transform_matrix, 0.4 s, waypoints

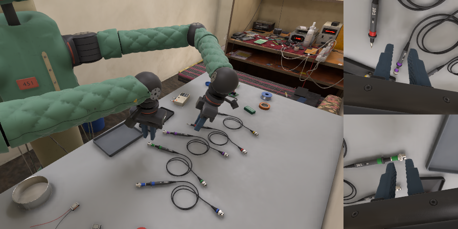R 617 208 62, -10 6 -99, -86 -50 6, 17. L 682 391 54, -25 -21 -94, 64 -77 0, 24. Camera 1078 -99 563, -60 54 -60, 66 75 2
right matrix: 0.494 -0.864 -0.099 0.617 -0.864 -0.500 0.057 0.208 -0.099 0.057 -0.993 0.062; gripper: 0.017
left matrix: 0.722 0.643 -0.254 0.682 0.607 -0.765 -0.214 0.391 -0.332 0.001 -0.943 0.054; gripper: 0.024

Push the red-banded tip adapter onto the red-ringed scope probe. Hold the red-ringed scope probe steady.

right matrix: -0.288 -0.927 -0.241 0.573 -0.948 0.312 -0.066 0.260 0.136 0.209 -0.968 0.062
left matrix: 0.750 0.601 -0.276 0.665 0.567 -0.799 -0.201 0.442 -0.342 -0.005 -0.940 0.048
